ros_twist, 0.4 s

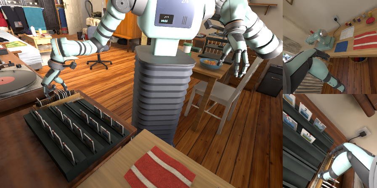R 228 -536 861, -13 15 -98, 56 -80 -20, 40, tips 13 3 104, 13 74 105, 5 36 62. L 389 113 1060, 0 0 -100, -100 0 0, 81, tips 13 10 103, 18 -89 104, 3 -90 105. Base. Camera 807 -256 1217, -84 15 -52, 13 99 7

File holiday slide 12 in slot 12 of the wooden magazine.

right_twist: {linear: {x: 0.086, y: 0.028, z: 0.017}, angular: {x: -0.02, y: -0.05, z: 1.51}}
right_gripper: {position: 0.039}
right_thumb: {thumb_x: 0.000, thumb_y: 0.000, thumb_z: 0.000}
right_index: {index_x: 0.000, index_y: 0.000, index_z: 0.000}
right_middle: {middle_x: 0.000, middle_y: 0.000, middle_z: 0.000}
left_twist: {linear: {x: 0.000, y: 0.000, z: 0.000}, angular: {x: 0.00, y: 0.00, z: 0.00}}
left_gripper: {position: 0.081}
left_thumb: {thumb_x: 0.000, thumb_y: 0.000, thumb_z: 0.000}
left_index: {index_x: 0.000, index_y: 0.000, index_z: 0.000}
left_middle: {middle_x: 0.000, middle_y: 0.000, middle_z: 0.000}
cmd_vel: {linear: {x: 0.000, y: 0.000}, angular: {z: 0.000}}
